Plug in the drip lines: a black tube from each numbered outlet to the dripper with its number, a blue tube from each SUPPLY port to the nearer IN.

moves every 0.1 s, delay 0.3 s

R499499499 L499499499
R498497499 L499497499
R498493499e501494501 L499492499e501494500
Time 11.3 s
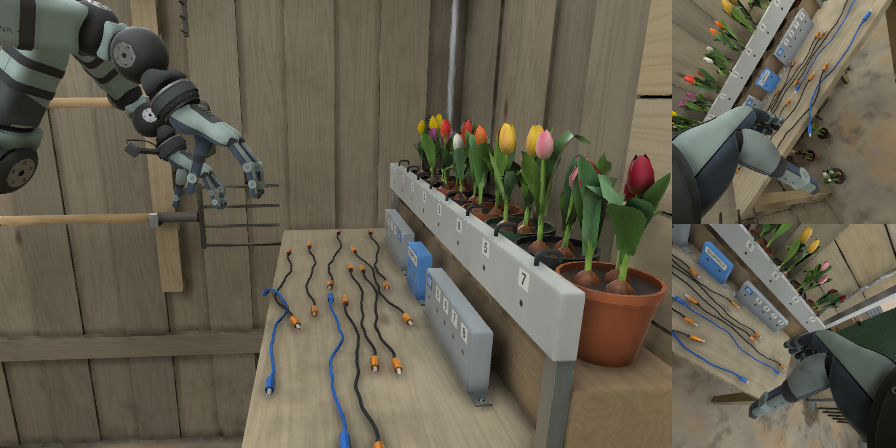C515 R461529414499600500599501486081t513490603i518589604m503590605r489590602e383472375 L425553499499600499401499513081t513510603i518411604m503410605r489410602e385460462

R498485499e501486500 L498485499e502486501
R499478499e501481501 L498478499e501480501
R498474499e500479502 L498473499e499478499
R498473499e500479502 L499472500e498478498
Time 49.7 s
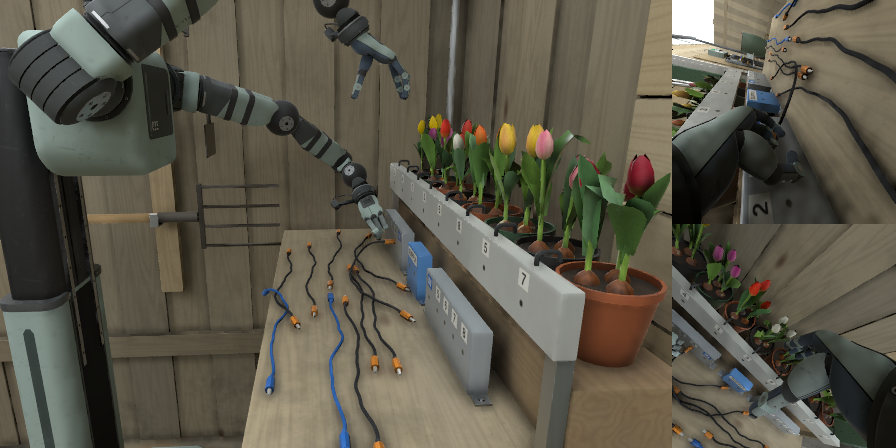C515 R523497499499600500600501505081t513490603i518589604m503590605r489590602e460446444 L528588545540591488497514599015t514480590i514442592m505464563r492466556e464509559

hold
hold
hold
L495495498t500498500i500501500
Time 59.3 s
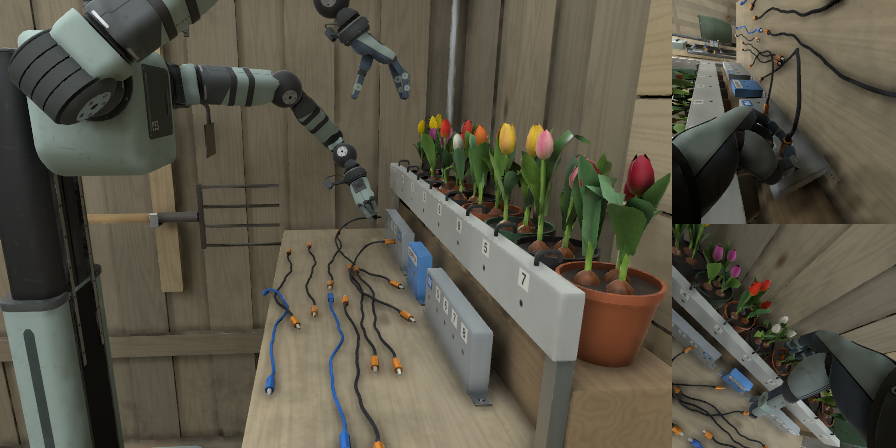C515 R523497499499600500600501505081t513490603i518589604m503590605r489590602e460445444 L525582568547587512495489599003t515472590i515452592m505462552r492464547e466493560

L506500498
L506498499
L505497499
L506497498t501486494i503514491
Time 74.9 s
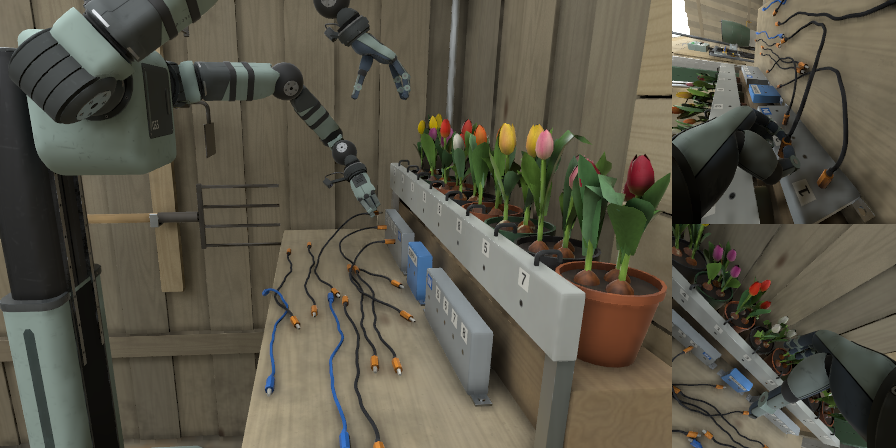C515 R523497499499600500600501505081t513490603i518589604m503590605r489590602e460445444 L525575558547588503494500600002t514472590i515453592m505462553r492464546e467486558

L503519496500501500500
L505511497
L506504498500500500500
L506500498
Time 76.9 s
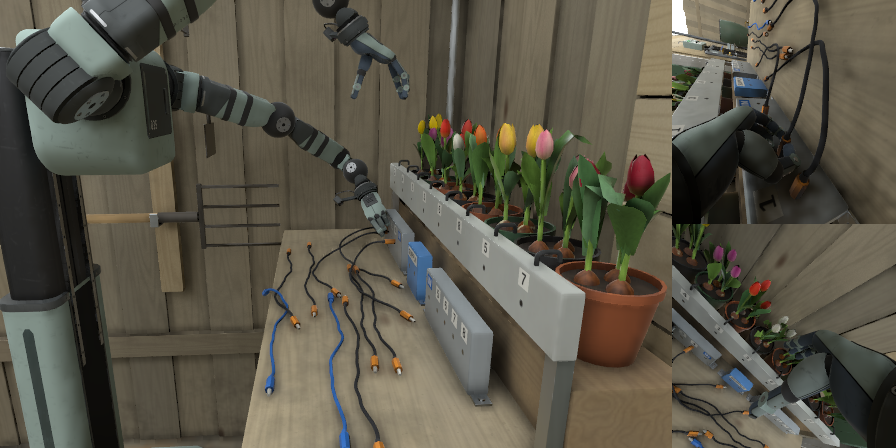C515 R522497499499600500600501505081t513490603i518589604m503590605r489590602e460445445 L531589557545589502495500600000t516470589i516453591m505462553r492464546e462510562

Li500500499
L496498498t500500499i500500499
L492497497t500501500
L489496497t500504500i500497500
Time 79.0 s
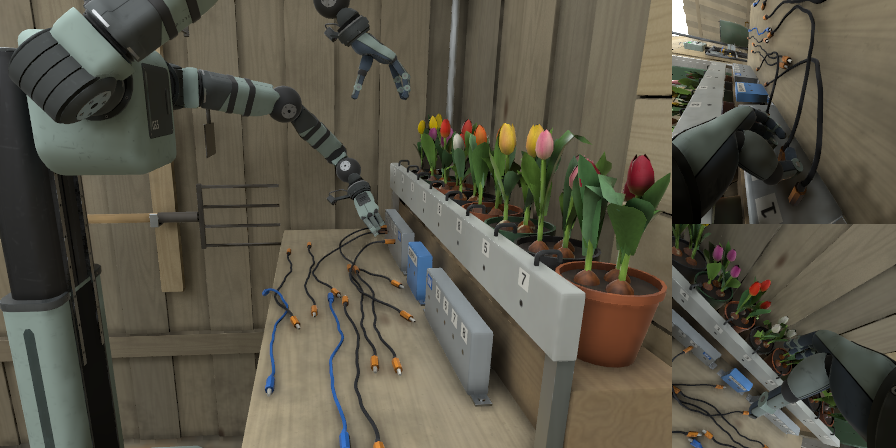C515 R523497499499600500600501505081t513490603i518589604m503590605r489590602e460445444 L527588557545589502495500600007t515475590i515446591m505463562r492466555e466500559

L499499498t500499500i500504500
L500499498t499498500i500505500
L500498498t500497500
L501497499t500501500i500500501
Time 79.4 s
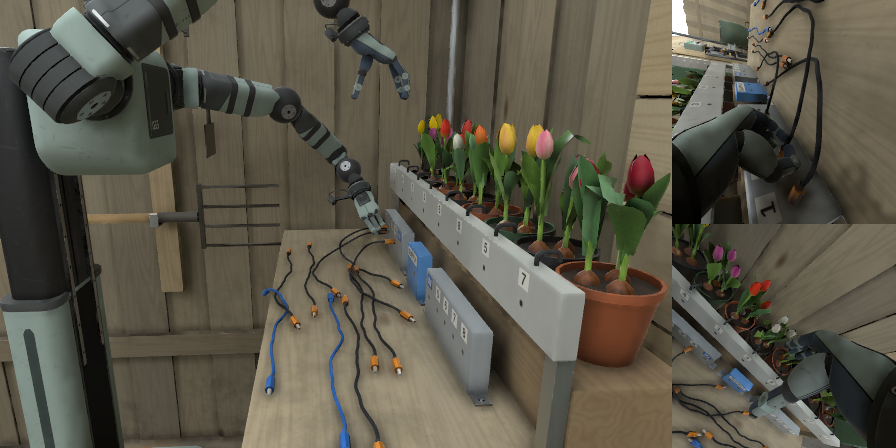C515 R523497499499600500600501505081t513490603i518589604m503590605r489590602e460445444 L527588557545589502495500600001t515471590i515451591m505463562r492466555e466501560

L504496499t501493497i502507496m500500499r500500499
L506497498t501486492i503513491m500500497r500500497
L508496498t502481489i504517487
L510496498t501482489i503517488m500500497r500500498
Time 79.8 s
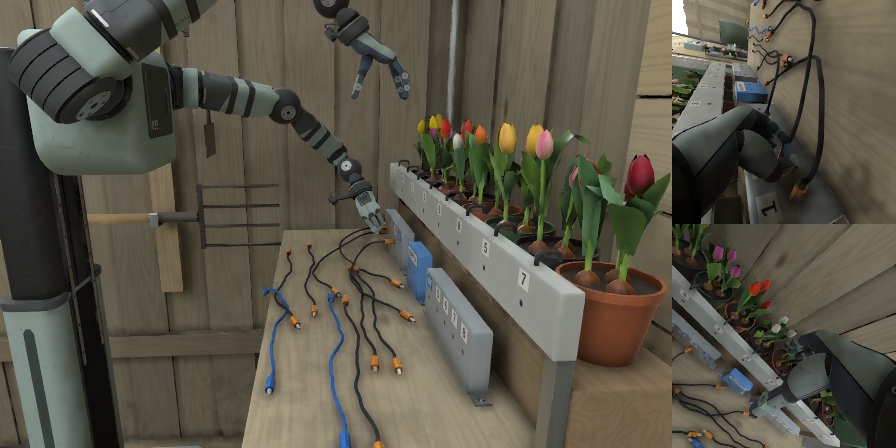C515 R523497499499600500600501505081t513490603i518589604m503590605r489590602e460445444 L527588557545589502495500600000t515471590i516454592m505463562r492466555e466501560

L513495499m500500497r500500498
L515494499r500500498
L514494500m500500497r500500498
L514492500
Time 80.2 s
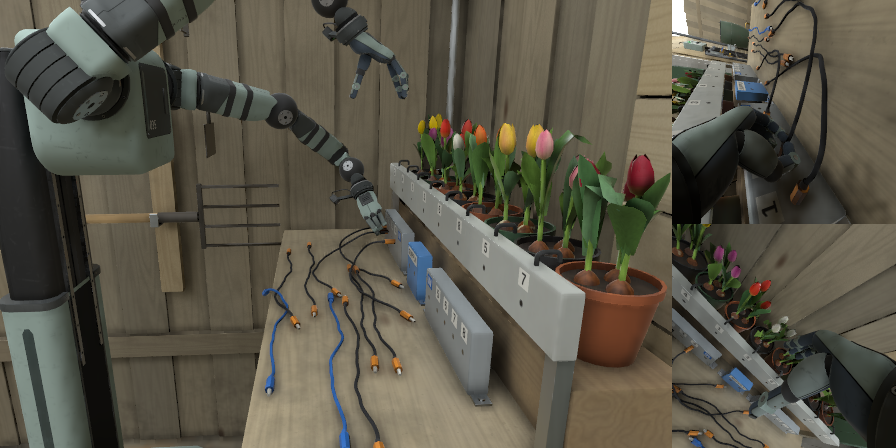C515 R522496499499600500600501505081t513490603i518589604m503590605r489590602e460445445 L529588557544590502495500600000t516469589i516454591m506463559r492466552e464505561

Lm500500498r500500498
Lm500500498
hold
Lt501484490i503516489r500499499
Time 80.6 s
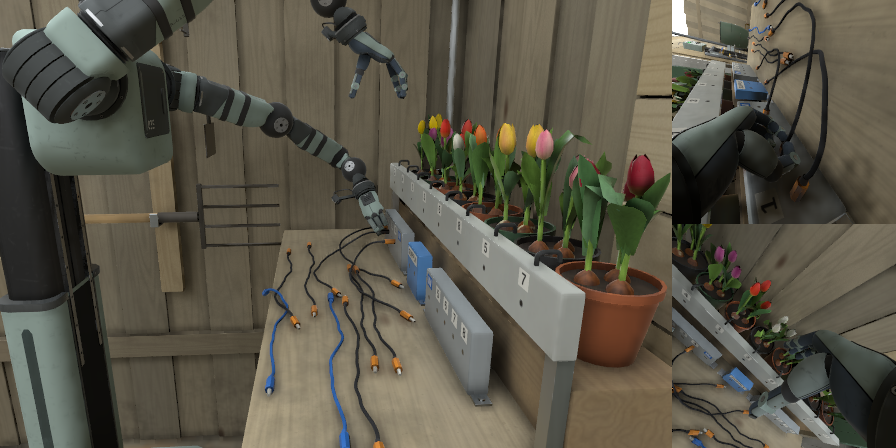C515 R521496499499600500600501505081t513490603i518589604m503590605r489590602e460446445 L529588557543590501496500600000t516469589i516454591m506463555r492466550e462511562

L511493498t500489494i502510493m500500501r500500501
L509494498t499500500i500499499m500500505r500500504
L506495498t498508501i498490501r500501505
L504495497t498510503i498489502m500500505r500500505
L501496497t498511503i498488503m500500505
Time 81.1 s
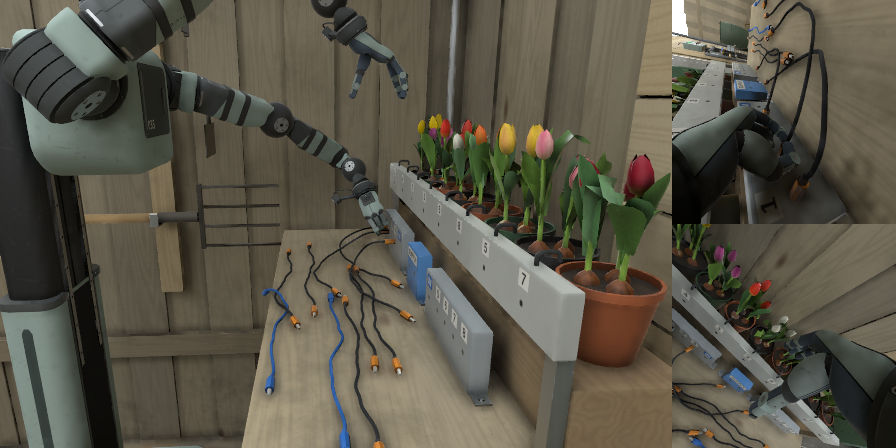C515 R522496499499600500600501505081t513490603i518589604m503590605r489590602e460446445 L529588557544590502496500600000t516468589i516454590m506463554r492466549e462510562

L497495496t499505501i497488504
L489495497i499497501
L486490499i500501500
L484486499500499501500t500499500i500503500
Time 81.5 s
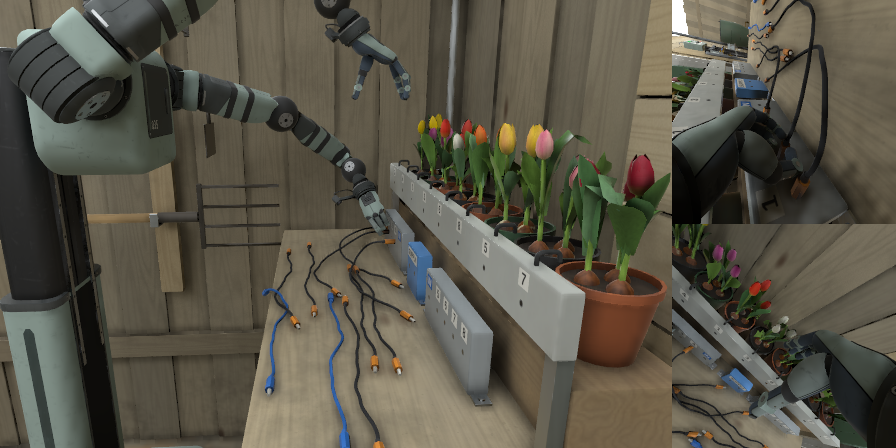C515 R523497499499600500600501505081t513490603i518589604m503590605r489590602e460445445 L531588557546589502495500600011t515477591i515445591m506463560r492466555e464506561

L483486497500497502500
L481488497500493503500
L479491497499488505500
L476492496499484507500
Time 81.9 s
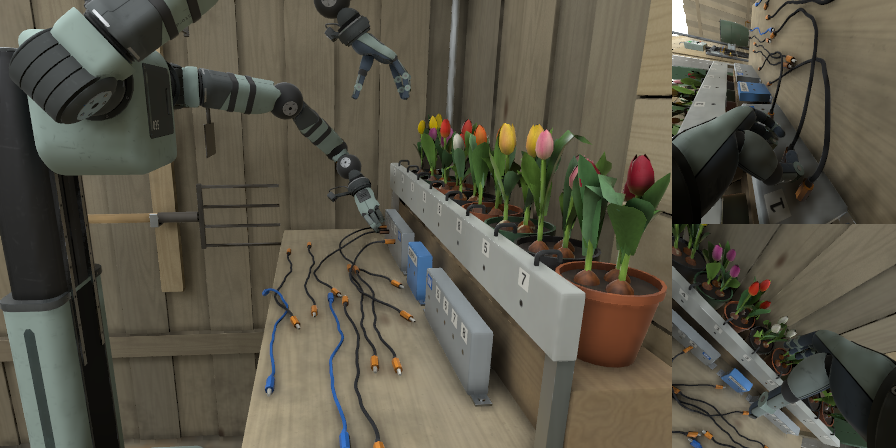C515 R523497499499600500600501505081t513490603i518589604m503590605r489590602e460445444 L526585557545589502494500600014t514479591i514442592m506463562r492466555e467497558

L474492494498483508500
L478492491498483508500
L484493488497483508500
L490494485497483507500
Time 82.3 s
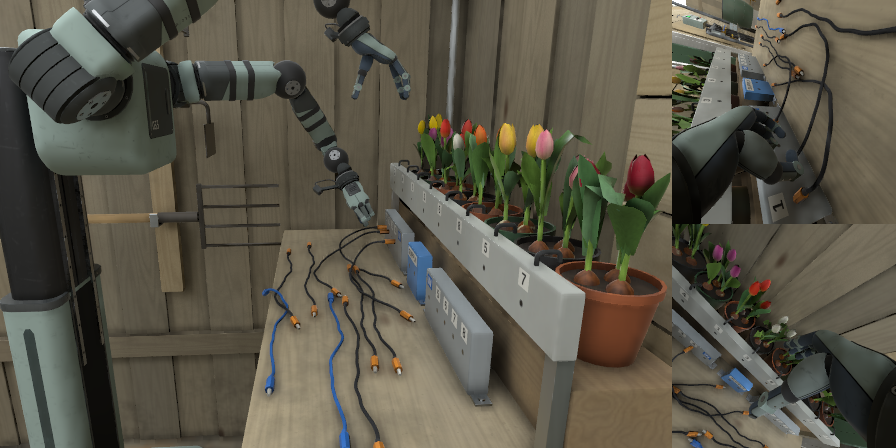C515 R523497499499600500600501505081t513490603i518589604m503590605r489590602e460445444 L517581556538592508478500598012t514478591i514443592m506463562r492466555e470484552

L495495483497483507500
L496496479496483507500
L496497475495483506500
L495498470495483506500
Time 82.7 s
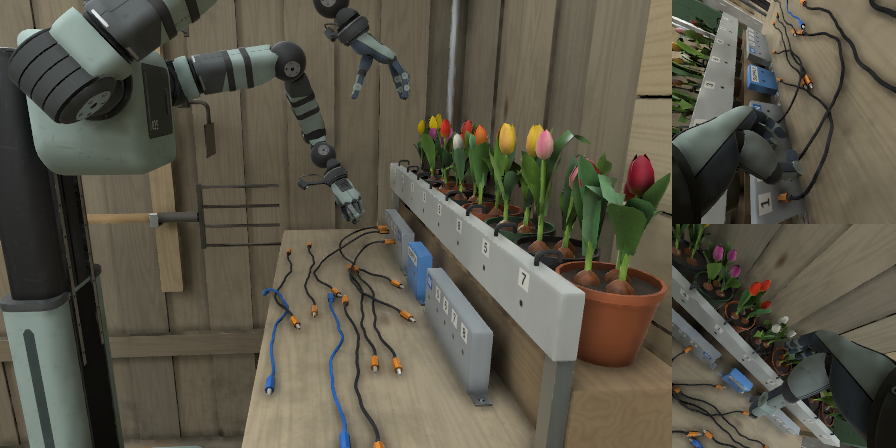C515 R523497499499600500600501505081t513490603i518589604m503590605r489590602e460445444 L510578552525596513454500589012t514478591i514443592m506463562r492466555e470474546

L493498467495483506500
L493498468494483505500
L495499471494483504500
L495500473494483504500
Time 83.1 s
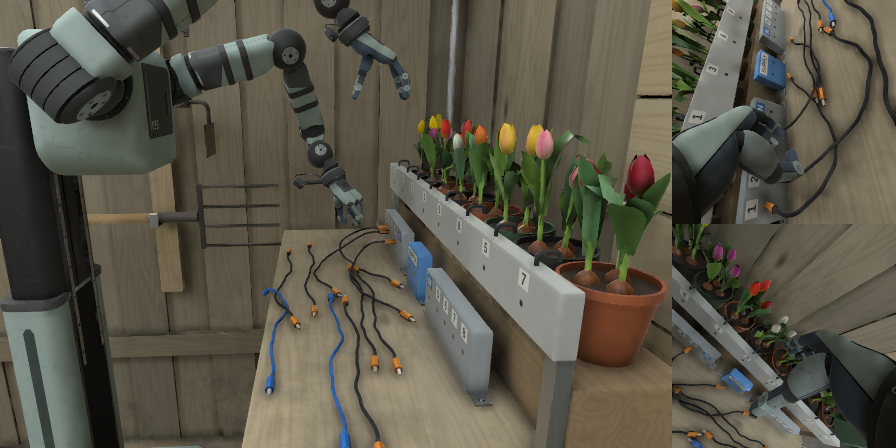C515 R523497499499600500600501505081t513490603i518589604m503590605r489590602e460445445 L508577541512599511433500574012t514478591i514443592m506463562r492466555e471469538

L495501474494483504500
L495501475493483504500
L495502474493482503500
L494503474493482503500
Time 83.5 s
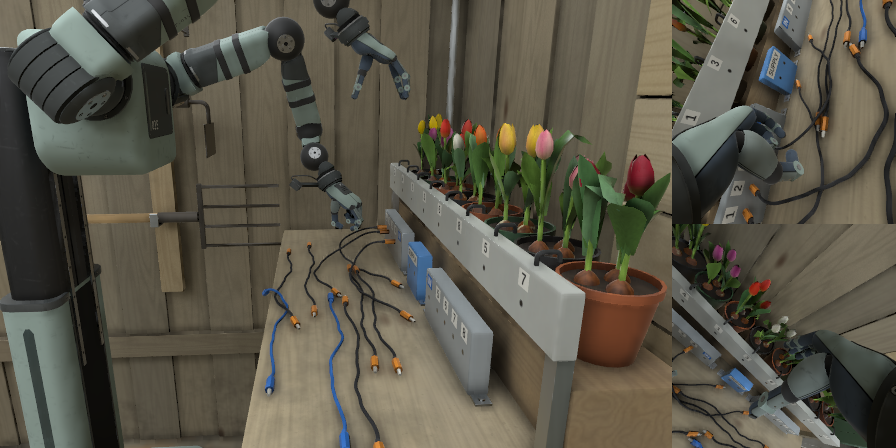C515 R523497499499600500600501505081t513490603i518589604m503590605r489590602e460445445 L505577529503600504416500555012t514478591i514443592m506463562r492466555e470465530

L494504474492483502500
L495504474492483502500
L494505474492483502500
L493507472492483501500e501506489
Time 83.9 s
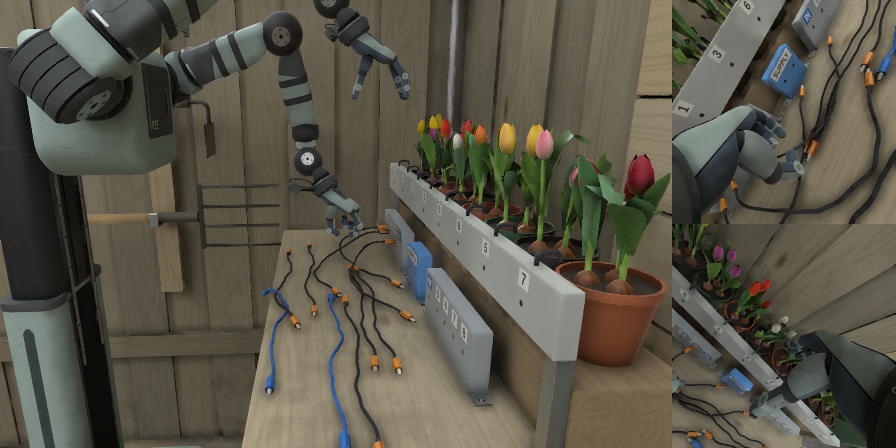C515 R523497499499600500600501505081t513490603i518589604m503590605r489590602e460445445 L503578518498600494405500531012t514478591i514443592m506463562r492466555e470463523

L492509470492483500500e503509497
L493509472492482500500e503512495
L494509475492482499500e504516492
L494509477493483499500
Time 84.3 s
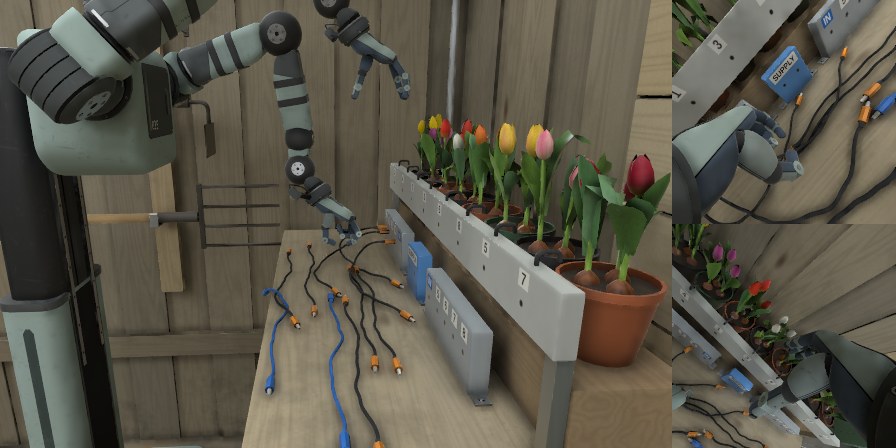C515 R523497499499600500600501505081t513490603i518589604m503590605r489590602e460445445 L501581506499598481400500507012t514478591i514443592m506463562r492466555e470464518

L494510480493483498500e506522497
L495512483493483498500e507527504
L496512486493484498500e506529502
L496510489495487498500e504526498
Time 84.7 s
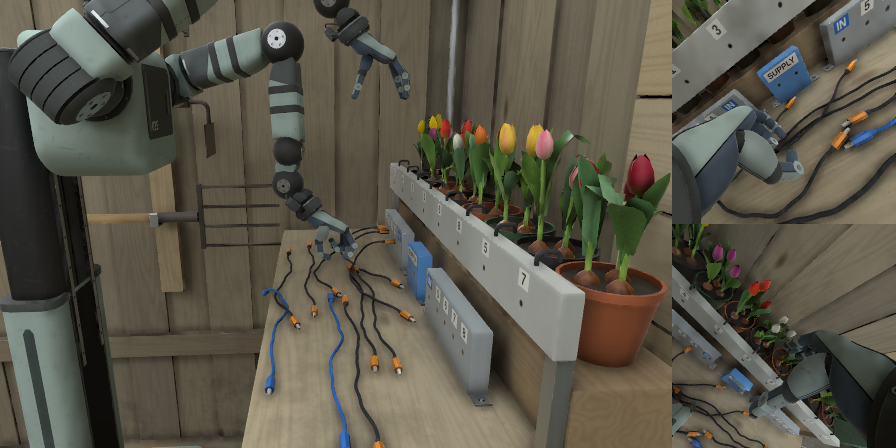C515 R523497499499600500600501505081t513490603i518589604m503590605r489590602e460445445 L499585495505595471402500481012t514478591i514443592m506463562r492466555e471470515

L497507491497491498500e502520494
L497504494e501512496
Le500503497
L499499500500499500500
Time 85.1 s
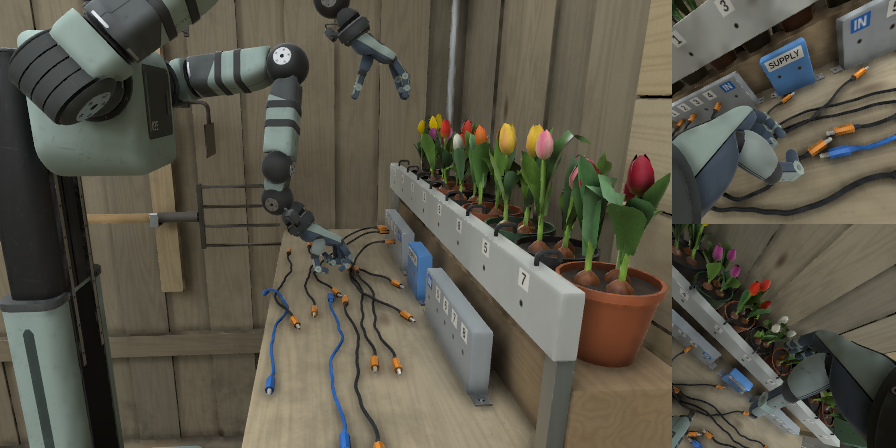C515 R523497499499600500600501505081t513490603i518589604m503590605r489590602e460445445 L498590488515592464409499460012t514478591i514443592m506463562r492466555e474481515

hold
hold
hold
hold
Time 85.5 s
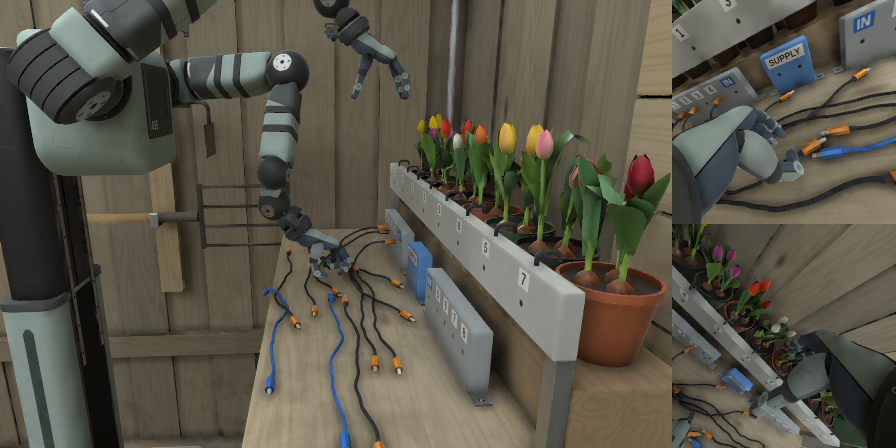C515 R523497499499600500600501505081t513490603i518589604m503590605r489590602e460445445 L497591486518591463410500456012t514478591i514443592m506463562r492466555e474484514

hold
L499500500
L500500501
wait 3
L501505494500502499500
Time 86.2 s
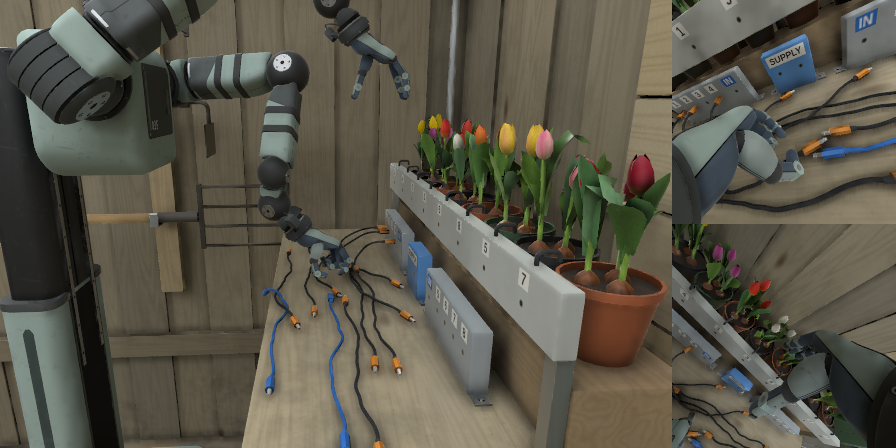C515 R523497499499600500600501505081t513490603i518589604m503590605r489590602e460445445 L497591487518591464410499456012t514478591i514443592m506463562r492466555e474484514

L502511489500503499500
L502513488500503500500
L502512491500503500500e501513503
L500511495e502514507
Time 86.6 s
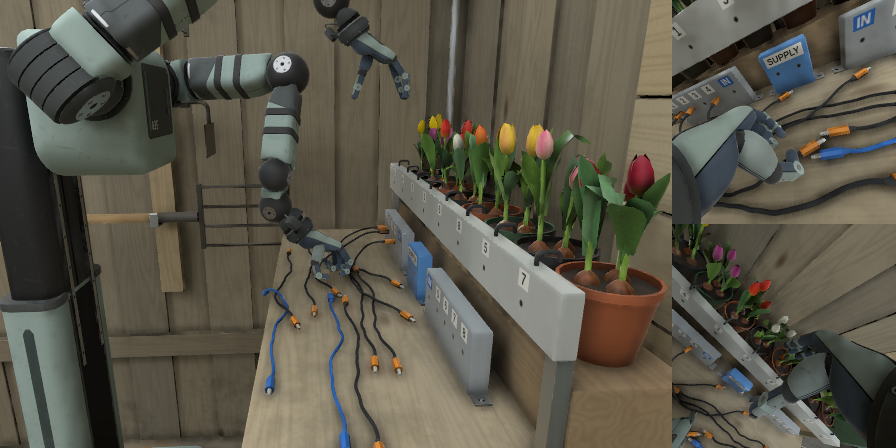C515 R523497499499600500600501505081t513490603i518589604m503590605r489590602e460445445 L498593486518591463410500457012t514478591i514443592m506463562r492466555e474485513

L499510499i500502500e501513507
L499507500t501497500i501505500e500509504
L499504500t501497500i501505500
Lt500496500i501505500
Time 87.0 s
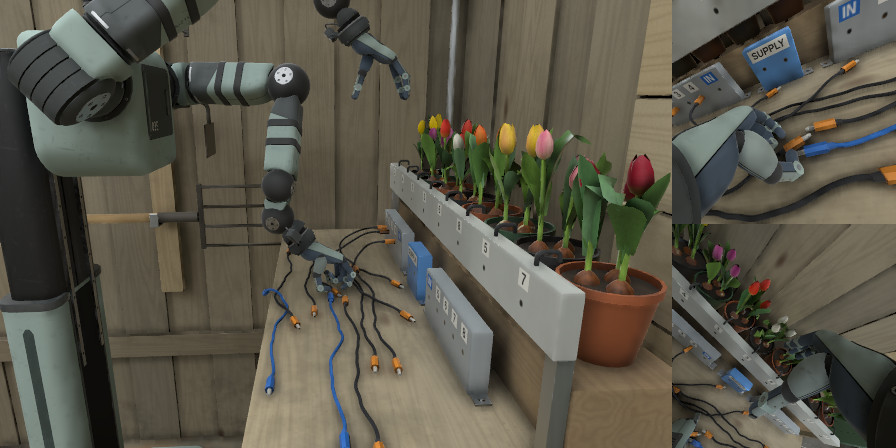C515 R523497499499600500600501505081t513490603i518589604m503590605r489590602e460446445 L499598482516591463408500460012t514478591i514443592m506463562r492466555e474490513

Li500505500
L500502499t499497500i500505500
Lt499497500i500505500
Lt499500499i500502499
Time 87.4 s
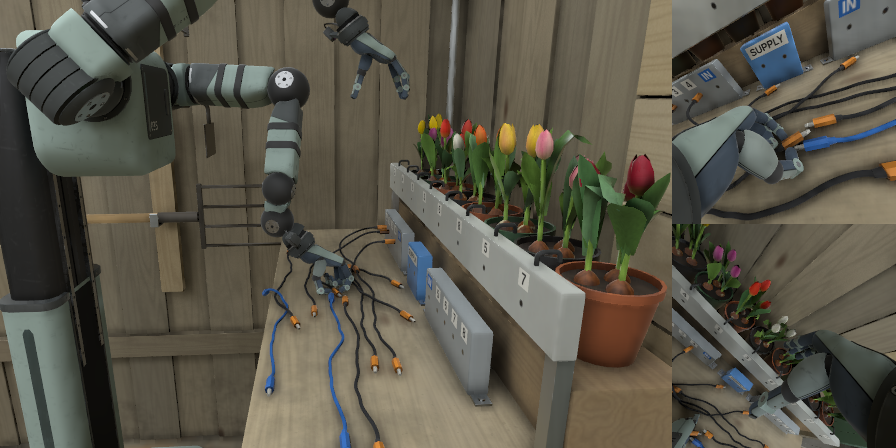C515 R522497499499600500600501505081t513490603i518589604m503590605r489590602e460446445 L499599483516591463408500460007t515475590i515449592m506463562r492466555e474492515

Lt500495498i501505497m500500498r500500499
Lt501491496i502508495m500500497r500500497
Lt501490496i502509495
Lt501489496i502510495m500500497r500500498
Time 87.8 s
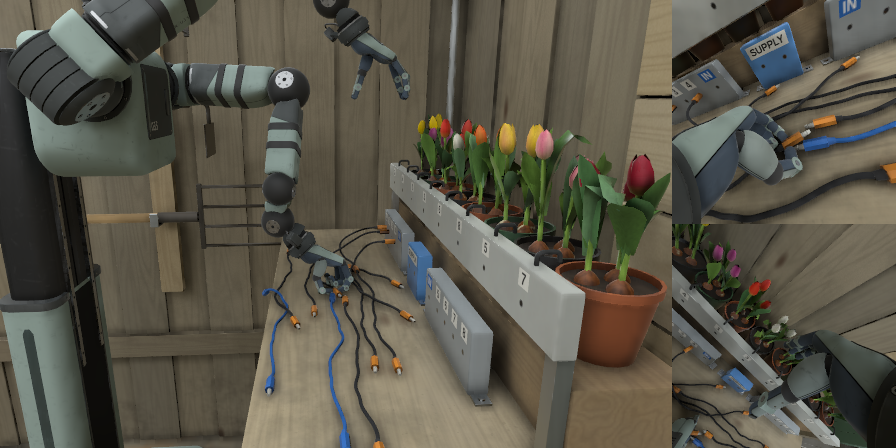C515 R523497499499600500600501505081t513490603i518589604m503590605r489590602e460446445 L499599483517591463408500460004t515475590i515452591m506463562r492466555e474493515

Lr500500498
Lm500500497r500500498
Lr500500498
L499500500t501487494i502512493m500500497r500500498
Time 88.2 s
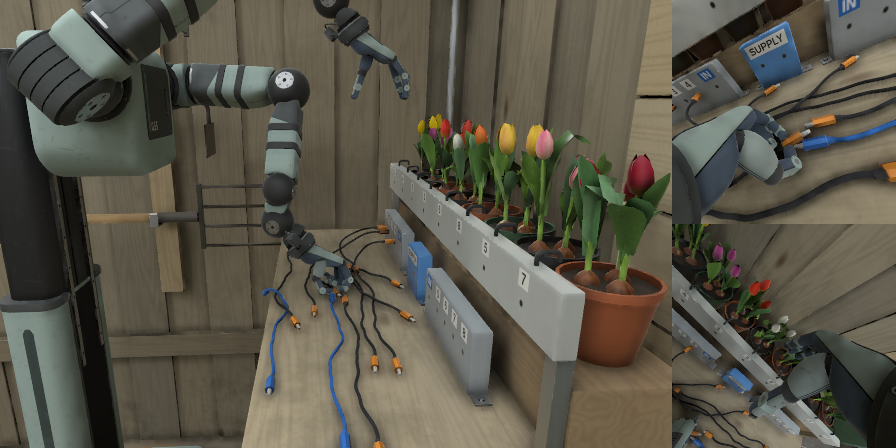C515 R523497499499600500600501505081t513490603i518589604m503590605r489590602e460446445 L499599483517591463408500460002t515473589i516453591m506463559r492466552e474493514

L499495500t502479488i504519486
L499488499500499500500t503475484i505522482m500500498r500499498
L499478500499496501500t503478487i504520485m500500498
L498471504498492503500t503482490i503516489m500500498r500499498
L498466517498489505500t502486494i502513493m500500498
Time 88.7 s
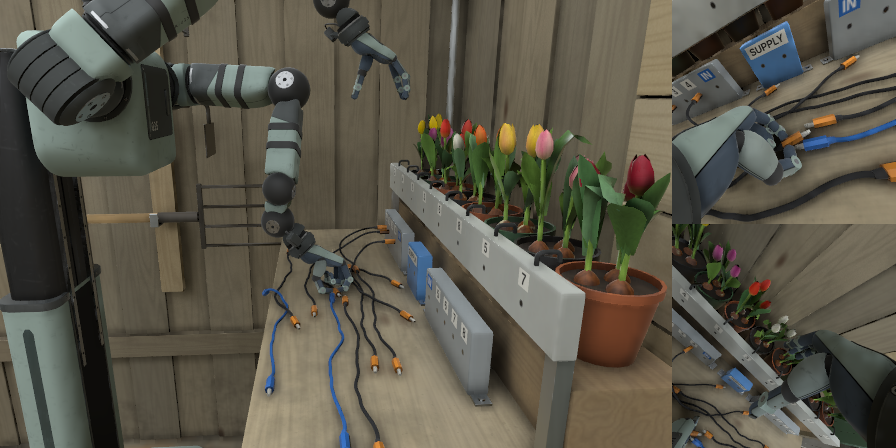C515 R523497499499600500600501505081t513490603i518589604m503590605r489590602e460446445 L499599483516591463408500460002t515473589i516454591m506463555r492466549e474492515

L499465530498488505500t502488494i502512493m500499499r500499499
L500468540497487505500
L499471544497487505500
L499472545496487505500
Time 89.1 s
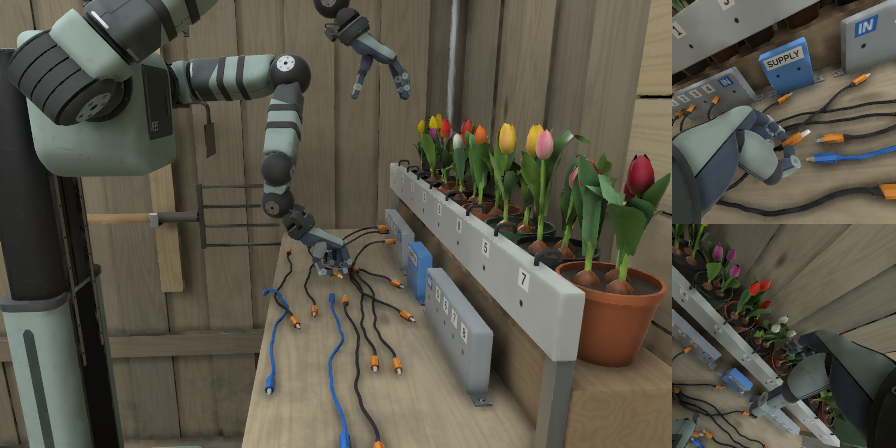C515 R523497499499600500600501505081t513490603i518589604m503590605r489590602e460446445 L499588486516591462413495451002t515472590i516453592m506463553r492465547e474483520

L499473545496487505500
L499473545496487505500
L499472545496487504500
L499472545496487504500
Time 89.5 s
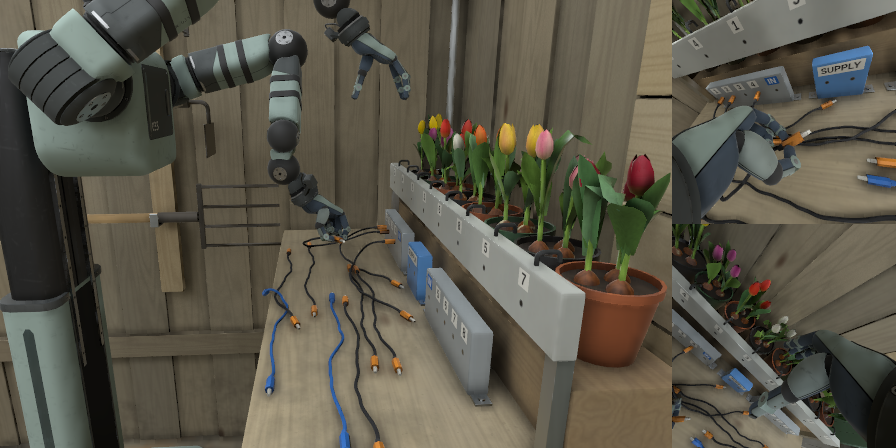C515 R523497499499600500600501505081t513490603i518589604m503590605r489590602e460446445 L499575504517591461425486435002t515472590i517453592m506462552r492464547e471469536

L499473545496486504500
L501476546495486504500
L503479547495487503500e465495541
L506483549495486503500e468501537
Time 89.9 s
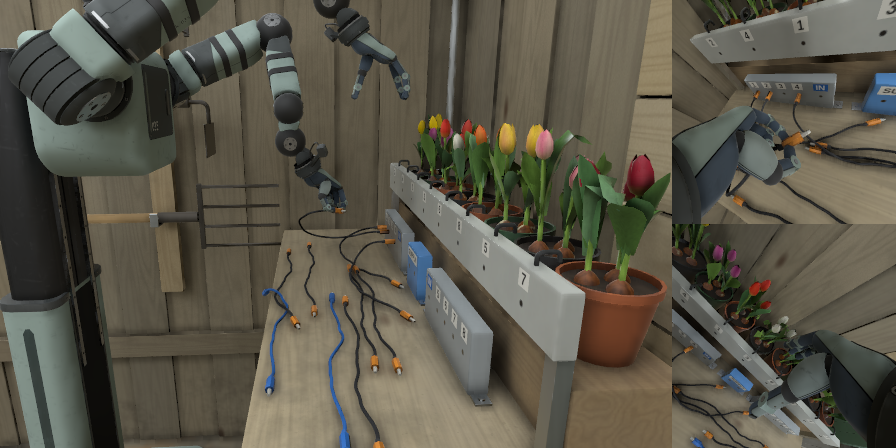C515 R523497499499600500600501505081t513490603i518589604m503590605r489590602e460446445 L499563524519589459440477423002t515472590i517453592m506462552r492464547e460458556

L508488550495486503500
L511494549494486502500
L514499549494486502500
L516503549495487501500
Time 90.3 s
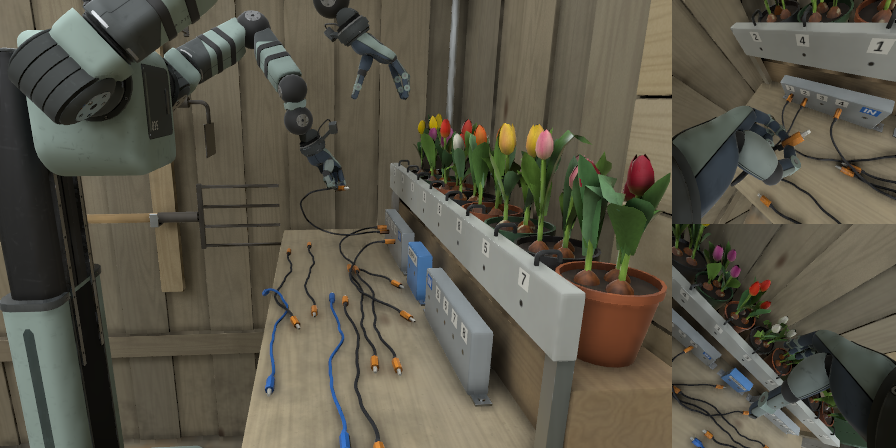C515 R523497499499600500600501505081t513490603i518589604m503590605r489590602e460445445 L501554544523587456458468415002t515472590i517453592m506462552r492464547e445455573

L517506548495487501500
L518507547495487501500
L520508545495488500500
L526509535494487499500t503485493i502515489
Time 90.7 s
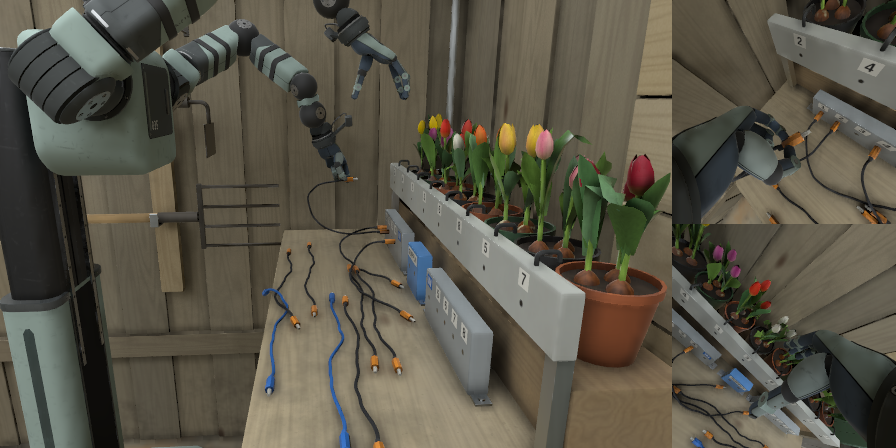C515 R523497499499600500600501505081t513490603i518589604m503590605r489590602e460445444 L507554566530584454477459411002t515472590i517453592m506462552r492464547e438459582

L530509524494487500500t504482491i503517487
L527508512496489500500t504480488i504519484
L521505503498493499500t504478486i505521483
L512502499499496499500t503476484i506522481
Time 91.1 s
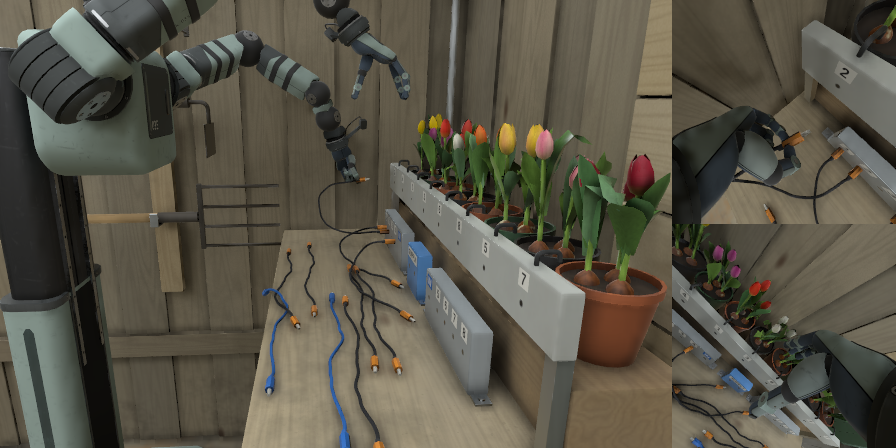C515 R523497499499600500600501505081t513490603i518589604m503590605r489590602e460445444 L517558585538580453495452413002t515472590i516453592m506462552r492464547e441465582

Lt502479488i505520485
L499498500t501484492i504516489m500499499r499499499
Lt501488495i503513492
hold
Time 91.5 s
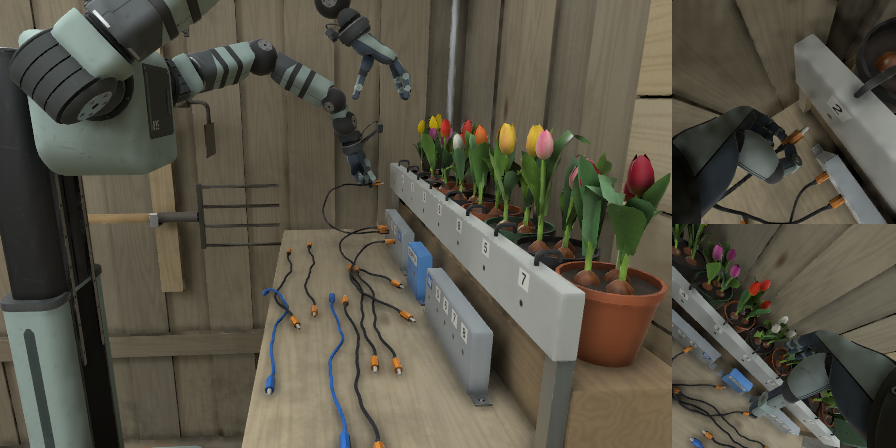C515 R523497499499600500600501505081t513490603i518589604m503590605r489590602e460445444 L527561588543578454505447415001t517472589i516454591m506462552r492464547e449471578

Lm500501501
hold
hold
hold
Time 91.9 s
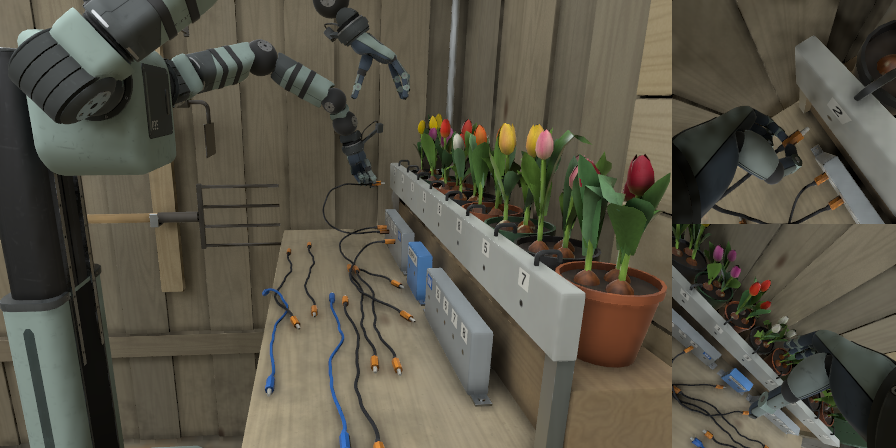C515 R523497499499600500600501505081t513490603i518589604m503590605r489590602e460445444 L527561589543578454505447415003t517472590i515453592m506461551r491463546e449471578

L498498498t500488494r500500501
hold
hold
L499499499
hold
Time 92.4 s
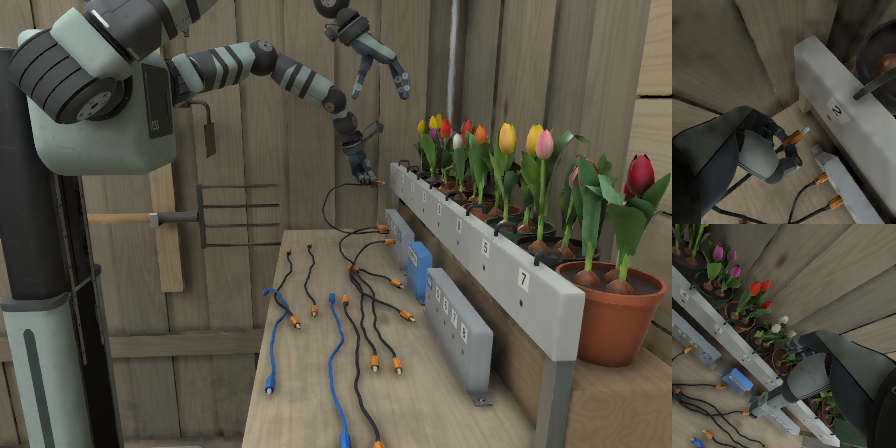C515 R523497499499600500600501505081t513490603i518589604m503590605r489590602e460445444 L527561588543578454505447415002t517472590i515453592m506462552r491463546e449471578

L502498499500502500500
L508497499500505501500
L511497500500506501500
L511498499500505501500
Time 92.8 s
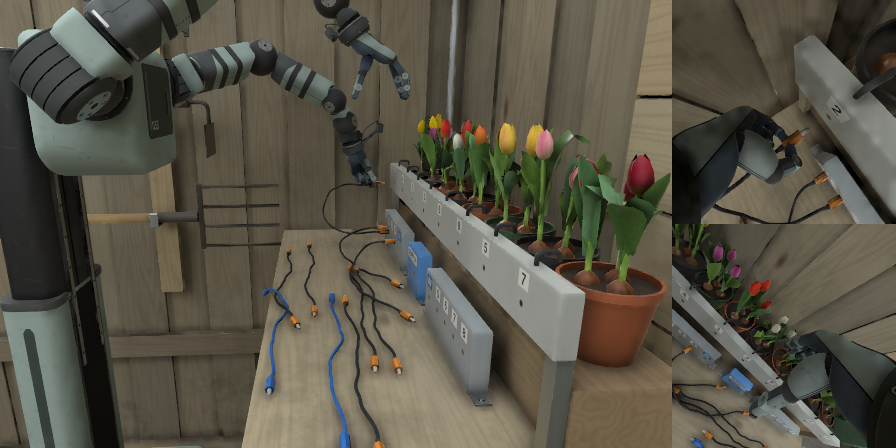C515 R523497499499600500600501505081t513490603i518589604m503590605r489590602e460445444 L527561588543578454505447415002t517472590i515453592m506462552r491463547e449471578

L509498499
L508498499
L507498499
L506498499
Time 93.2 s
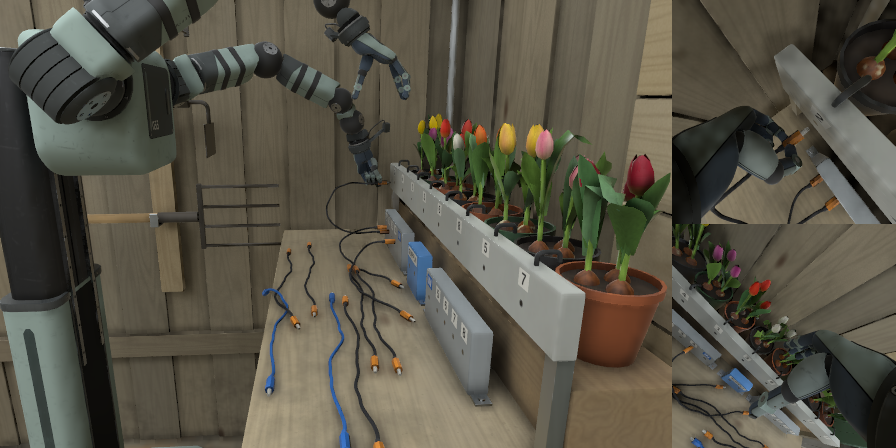C515 R523497499499600500600501505081t513490603i518589604m503590605r489590602e460445444 L532560589538578451499447415002t517472590i515453592m506462552r491463547e453472575

L506498499
L507497498t500487494i503514489
L507497497t501484492i504517487
Lt502482491i504519485
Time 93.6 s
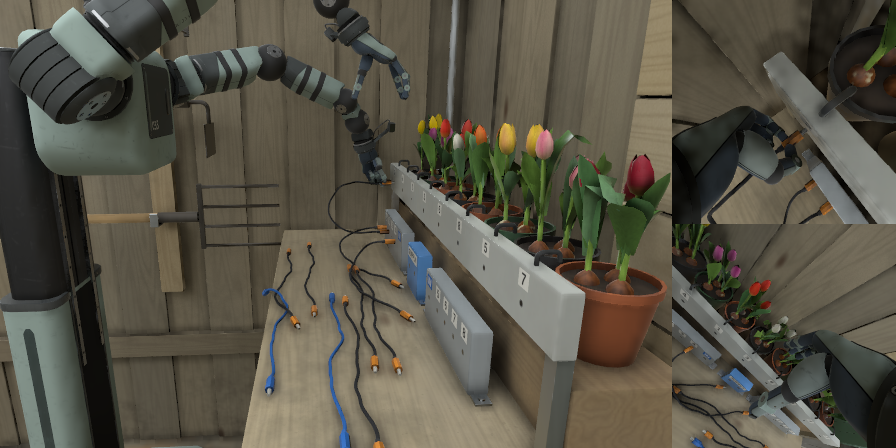C515 R523497499499600500600501505081t513490603i518589604m503590605r489590602e460445444 L535560589538578451500447415002t516472590i515453592m506462552r491463547e456474572

L505497496t503479489i505520483
L505497496500501499500t504477487i506522481
Lt504475484i506524478
L502498497t504476484
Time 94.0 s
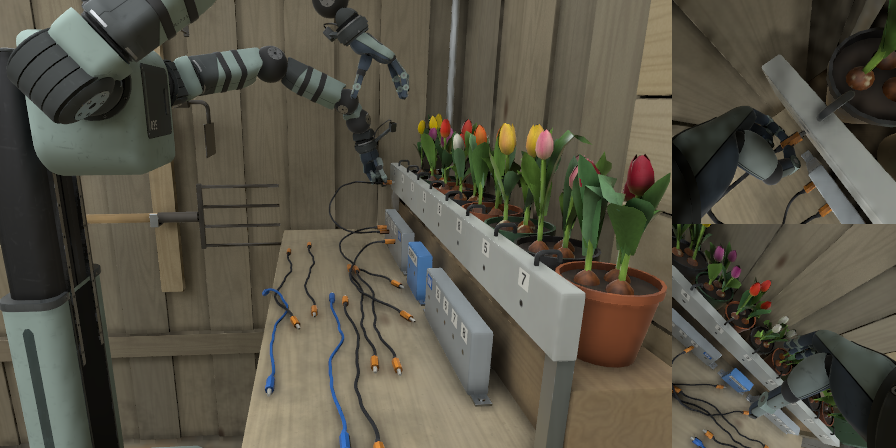C515 R522497499499600500600501505081t513490603i518589604m503590605r489590602e460445444 L535560589538578451500447415002t515472589i516453592m506462552r491463547e457475571

L499499497
L498499498t502487494i503514491
L498499498t499500500i500501500
Lt499501500i499500500
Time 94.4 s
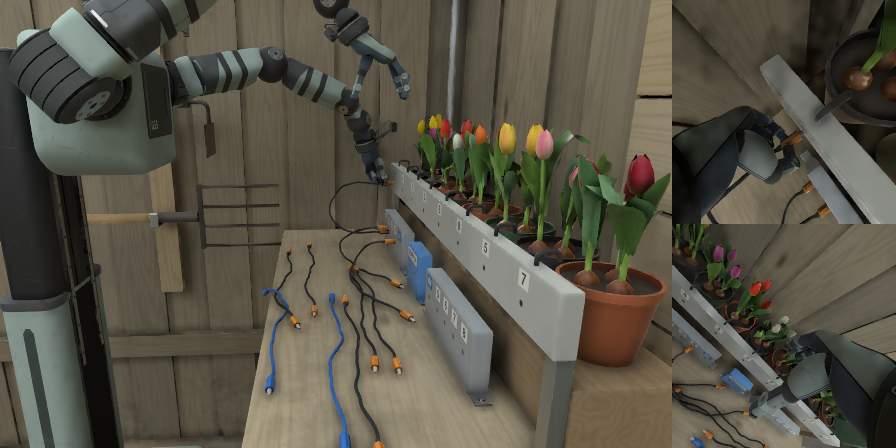C515 R523497499499600500600501505081t513490603i518589604m503590605r489590602e460445444 L536560589538578451500447415001t515471589i515453591m506462552r491463547e457475571

Li500500499
L496498498t500500499i500500499
L492498498t500501499i500500499
L489498499t499505499i499496499
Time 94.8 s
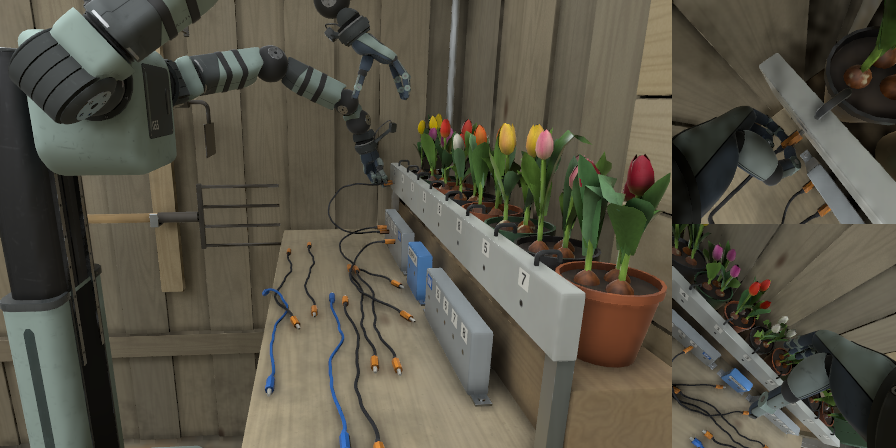C515 R523497499499600500600501505081t513490603i518589604m503590605r489590602e460445444 L536561589539578451499447415004t515473590i515451593m506462552r491463547e457475572

L487498499t499506500i499493499m500501504r500501504
L490497498t499504501m500502506r501503505
Lt500500501i500497500m500501506r500501505
Lt501498501m500500505r500501504
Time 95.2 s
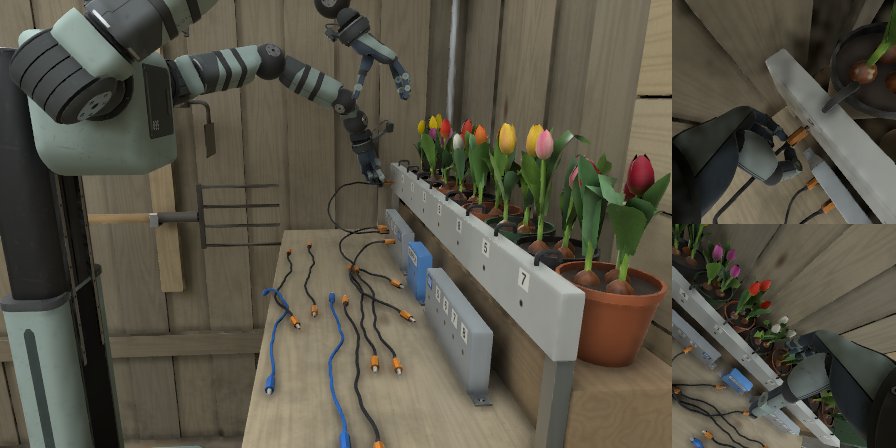C515 R523497499499600500600501505081t513490603i518589604m503590605r489590602e460445444 L533560589539578451499447415009t514476589i515449591m506462553r491463547e455473573

Li500501500m500499504r500501504
hold
Lt500497500i500503500
L499500498t500496500i501504501
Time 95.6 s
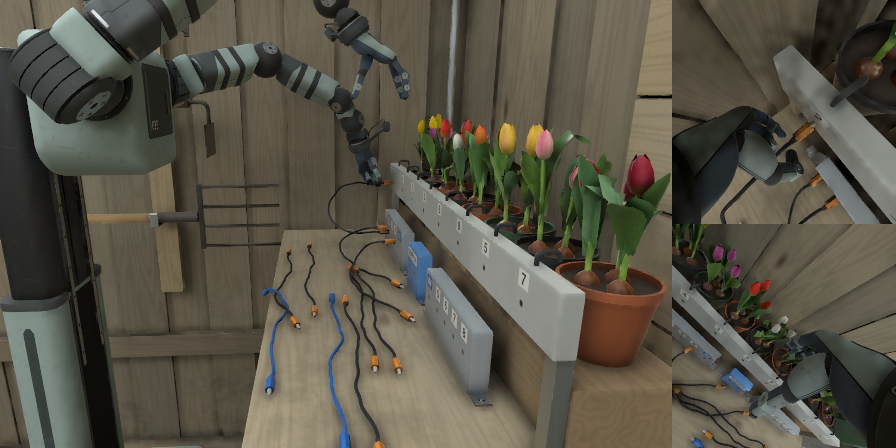C515 R523497499499600500600501505081t513490603i518589604m503590605r489590602e460445444 L531560588539578451499447415011t514478590i515444591m506464560r491465553e453472575

Lt500496500i501504501
L498500498t500497500i501505500
L498499499t500498500i500505500
L499498499t500498500i500505500
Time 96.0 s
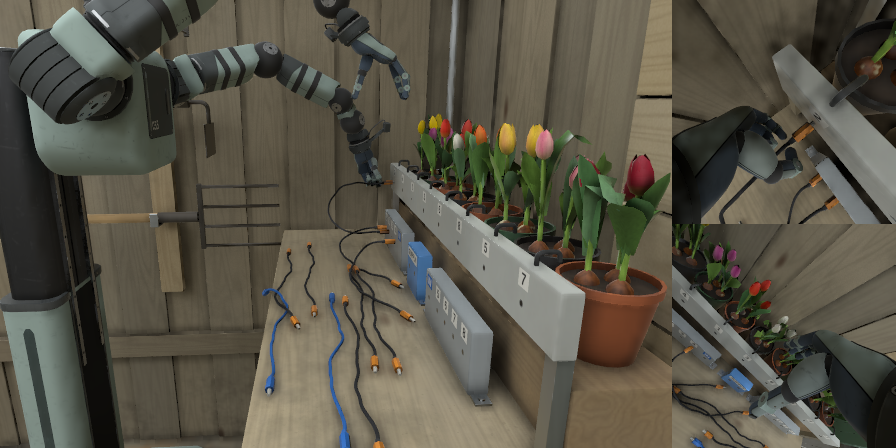C515 R523497499499600500600501505081t513490603i518589604m503590605r489590602e460445444 L531560588538578451499447415007t515475591i515447592m506463562r491466555e453472575

L500498499t500498500i501505500
Lt500497500i501505499
L501499499t500496500i501505499
L503498498t500495500i501505499
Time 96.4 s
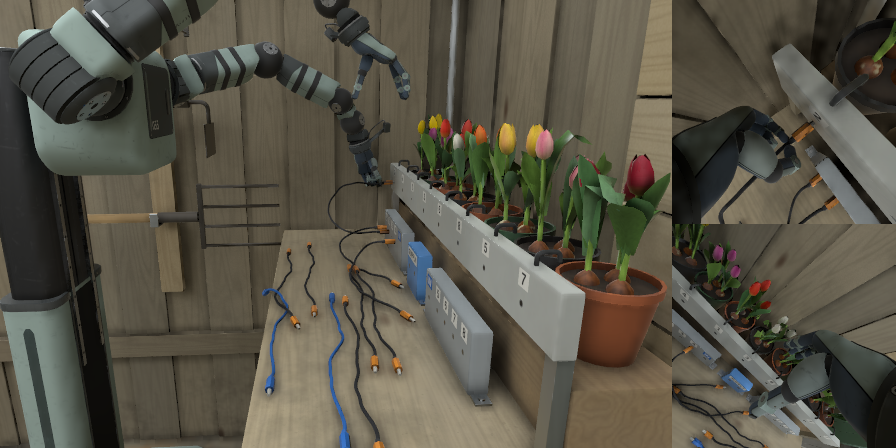C515 R523497499499600500600501505081t513490603i518589604m503590605r489590602e460445444 L532560588539578451499447415001t515472591i515453592m506463562r491466555e453472575

L505497498t501494497i501506496r500500499
L507497498t502487492i502513491m500500497r500500498
L509497497t504480487i503518485r500500497
L512496497
